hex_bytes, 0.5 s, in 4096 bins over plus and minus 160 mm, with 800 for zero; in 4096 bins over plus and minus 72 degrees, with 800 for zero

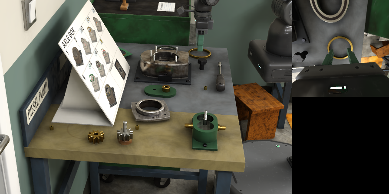R 234 719 1747, 1 100 0, 9 0 100, 45. Base. Camera 1608, 1 48 88, 100 -2 0

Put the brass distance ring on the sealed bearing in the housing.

7FE8029167FE80C800591800800800
